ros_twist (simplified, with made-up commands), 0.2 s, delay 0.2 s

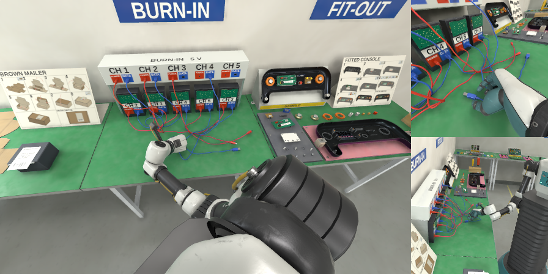R 511 -368 31, 59 -25 -77, -39 -92 0, 13, tips 15 27 124, 15 66 126, 6 43 74, -10 40 66, -22 39 60. Base. Head -49 49. Camera 53 -62 688, 42 -50 -76, -75 -66 2

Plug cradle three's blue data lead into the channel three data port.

twist: {linear: {x: 0.010, y: -0.006, z: -0.025}, angular: {x: 0.00, y: 0.00, z: 0.00}}
gripper: {position: 0.005}
thumb: {thumb_x: 0.000, thumb_y: 0.000, thumb_z: 0.000}
index: {index_x: 0.000, index_y: -0.007, index_z: 0.001}
middle: {middle_x: 0.000, middle_y: 0.000, middle_z: 0.000}
ring: {ring_x: 0.000, ring_y: 0.000, ring_z: 0.000}
little: {little_x: 0.000, little_y: 0.000, little_z: 0.000}
cmd_vel: {linear: {x: 0.000, y: 0.000}, angular: {z: 0.00}}
head: {pan: 0.00, tilt: 0.00}
